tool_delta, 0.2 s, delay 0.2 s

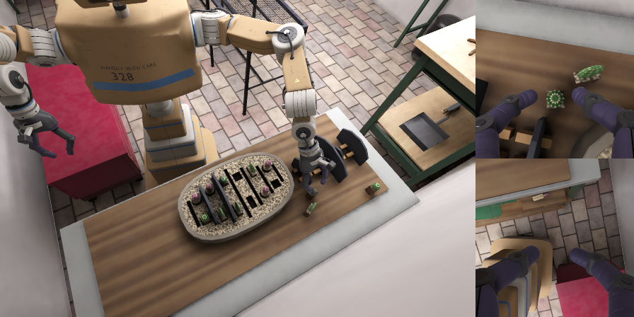R -505 649 351, 5 97 -24, -97 0 -22, 31, tips 0 -24 146, 0 24 147. L 285 761 298, 36 83 -42, -76 0 -65, 35, tips 0 26 146, 0 -26 147. Base. Camera 872, 2 89 46, 100 -3 0

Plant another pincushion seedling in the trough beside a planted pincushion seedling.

R500500500500500500501t500500500i500500500 L497501504500500500499i500500500 B500500500
